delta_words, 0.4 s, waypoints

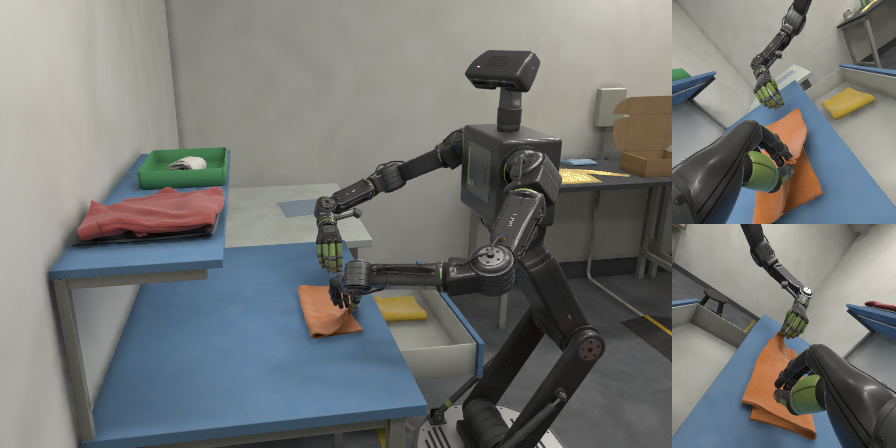R -5 684 1640, 9 91 -40, 5 -41 -91, 0, tips 15 40 124, 21 54 125, 3 55 125, -13 50 122, -28 51 109. L 32 685 1388, -1 95 31, 22 31 -93, 1, tips 15 -41 123, 21 -58 125, 4 -56 124, -13 -52 121, -28 -54 109. Base. Camera 1574, 0 31 95, 100 1 0

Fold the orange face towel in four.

R left 1 near 1 tipaway 0 open 3t500498500i500503500m500500500r500506500l500507500 L right 0 tipaway 0 close 1t501489496i499509497m500502499r500500500 B500500500
